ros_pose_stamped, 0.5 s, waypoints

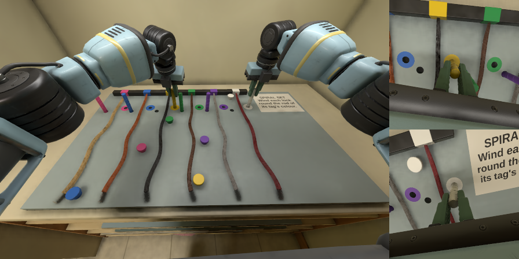R 709 -282 894, 9 -1 -100, -4 -100 1, 15. L 724 62 893, 28 -5 -96, -19 -98 0, 15. Base. Head -3 47. Camera 227 -4 1195, 68 -4 -73, -5 -100 0
right_pose: {position: {x: 0.7091, y: -0.2818, z: 0.8939}, orientation: {x: 0.999, y: -0.020, z: 0.045, w: 0.005}}
right_gripper: {position: 0.0148}
left_pose: {position: {x: 0.7239, y: 0.0617, z: 0.8931}, orientation: {x: 0.985, y: -0.093, z: 0.142, w: 0.013}}
left_gripper: {position: 0.0148}
base: {forward: 0.0000, left: 0.0000, turn_left: 0.000}
head: {pan: -0.052, tilt: 0.822}

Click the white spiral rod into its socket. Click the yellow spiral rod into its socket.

right_pose: {position: {x: 0.7091, y: -0.2813, z: 0.8773}, orientation: {x: 0.999, y: -0.020, z: 0.046, w: 0.004}}
right_gripper: {position: 0.0000}
left_pose: {position: {x: 0.7237, y: 0.0617, z: 0.8759}, orientation: {x: 0.985, y: -0.094, z: 0.142, w: 0.013}}
left_gripper: {position: 0.0003}
head: {pan: -0.054, tilt: 0.819}
